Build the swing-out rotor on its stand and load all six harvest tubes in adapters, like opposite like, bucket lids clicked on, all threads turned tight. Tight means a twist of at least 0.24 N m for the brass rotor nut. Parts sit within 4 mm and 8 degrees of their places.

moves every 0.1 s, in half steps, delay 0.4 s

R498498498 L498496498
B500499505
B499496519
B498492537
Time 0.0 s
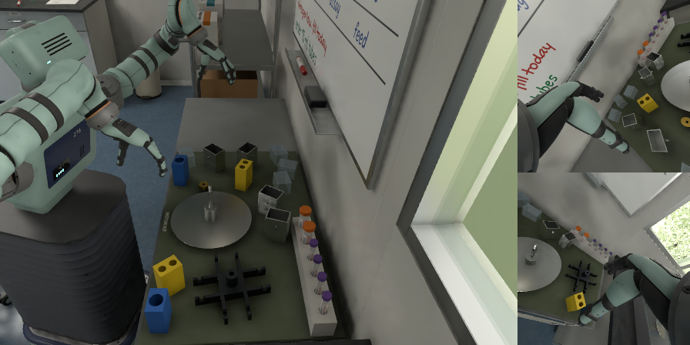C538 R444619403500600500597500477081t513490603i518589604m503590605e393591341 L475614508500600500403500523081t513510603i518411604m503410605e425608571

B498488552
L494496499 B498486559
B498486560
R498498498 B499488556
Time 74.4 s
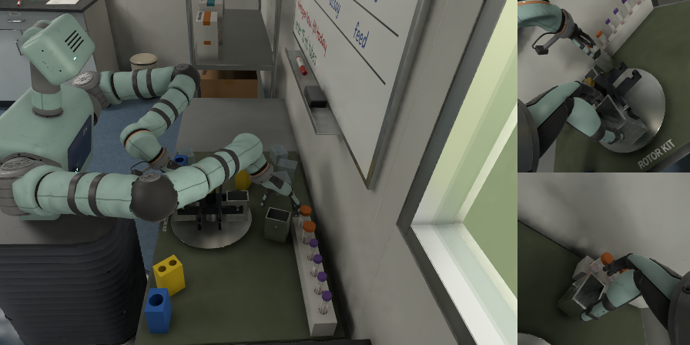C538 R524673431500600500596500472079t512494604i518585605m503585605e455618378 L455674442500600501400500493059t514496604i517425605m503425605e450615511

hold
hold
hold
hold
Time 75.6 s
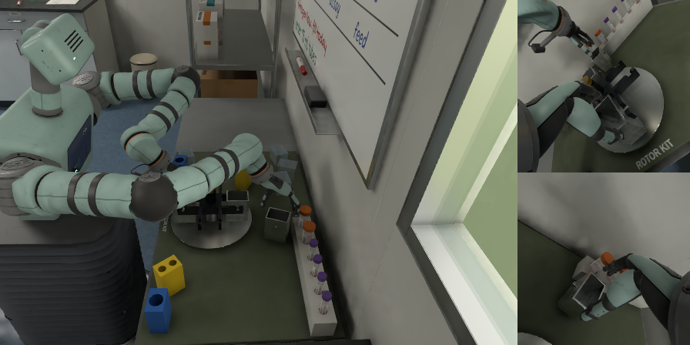C538 R523673431500600500596500472079t512494604i518585605m503585605e455618378 L455675442500600501400500493059t513496604i517425605m503425605e450616511

hold
hold
hold
R496514500t500505500i500498500m500495500 Lt501486500i500509500m500505500
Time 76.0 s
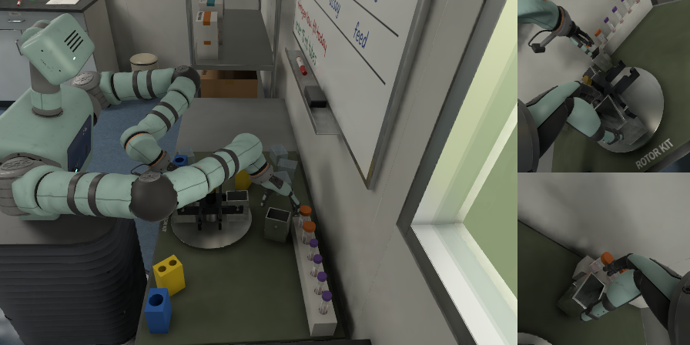C538 R523673431500600500596500472079t512494604i518585605m503585605e455618378 L455675442500600501400500493059t512496604i517425605m503425605e450616511

R496530500i500497500 Lt500498500i500502500m500501500
R496528500t500505500i500497500m500495500 L498494502t500501500i500499500m500499500
R496518500t500504500i500496500m500495500 L498490502t500501500i500498500m500498500
R496508502t500505500i500496500m500495500 L496476502t500501500i500498500m500498500
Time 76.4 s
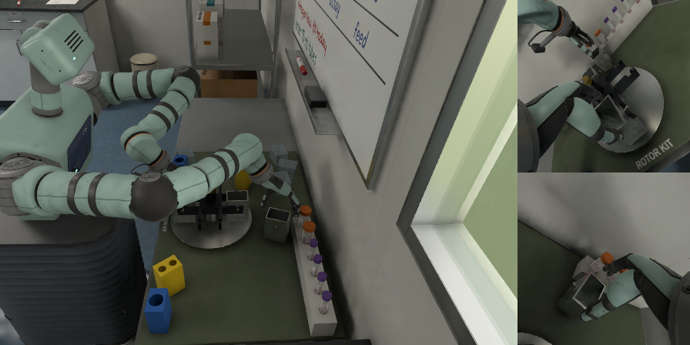C538 R523673431500600500596500472079t512494604i518585606m503585605e455618378 L455675442500600501400500493059t512496604i517425605m503425605e450616511

R498500502t500505500i500497500m500495500 L498458502t500502500i500498500m500497500
Rt500505500i500497500m500501500 L503438510500504500500t500506500i500495500m500495500
Rt501500500i500497500m500501500 L512428523500510502500t500504500m500497500e494478548
R498496502498502500500 L529446551498516500500e496516584
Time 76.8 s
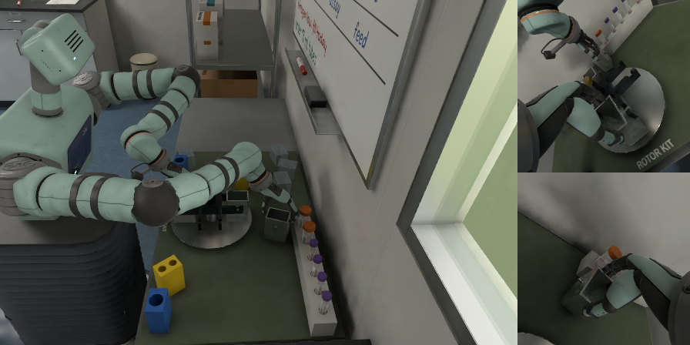C538 R523679430500600500596500472066t512500605i517580606m504578605e455621378 L455674442500600501400500493063t512499604i518423605m503423605e450616511

Rt500505500i500499500m500498500 L545474577500520500500t501500500e494548610
Rt500514500i500494501m500495500 L554494589500522500500
Rt500522498i500489500m500492499 L554502589500522500500
Rt501522498i500487500 L552506589500524498500
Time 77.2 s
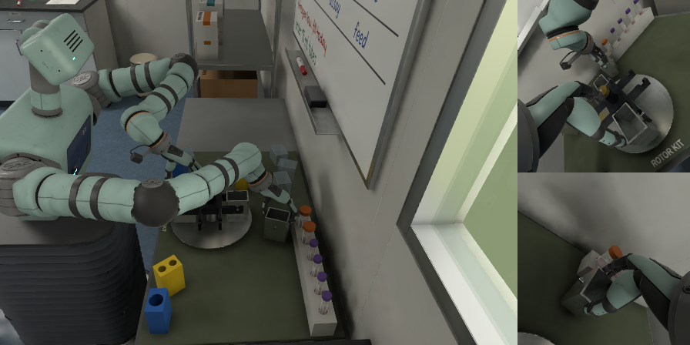C538 R523680430500600500596500472063t513502604i518577606m503578605e455621378 L459661448500600500400500501072t512503604i518418605m503419605e449611521

Ri500486500m500491499 L552510587500524498500
Rt501521498 L552514587502522498500
L552514587502522500500
L552516585500524500500e452546558
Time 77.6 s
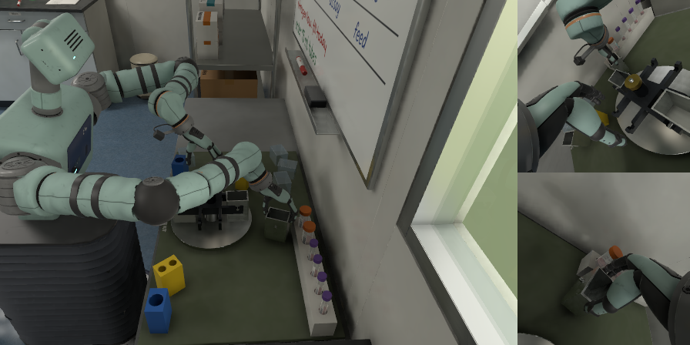C538 R523680431500600499596500471059t513505604i518576606m503577605e455621378 L469660465499600500401500516072t513503604i518418605m503419605e445621540

L552518585500524498500
L552520585502524498500
L552518583502524498500
L549520579500522498500
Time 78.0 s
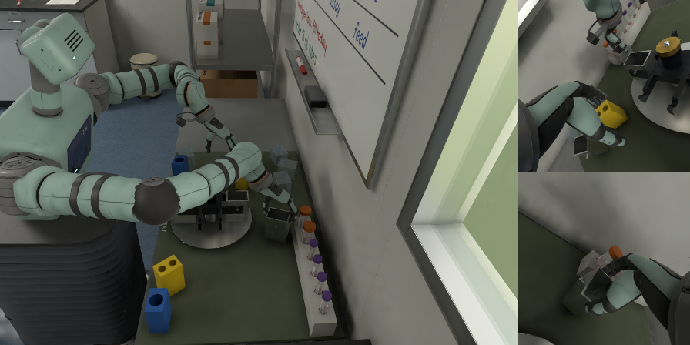C538 R523680431500600499596500471059t513505605i518576606m503577605e455621378 L481664484499600500405499533072t513503604i518418605m503419605e434631559

L543520572500520498500
L531516553502516498500
L519510532502510500500
L509504515
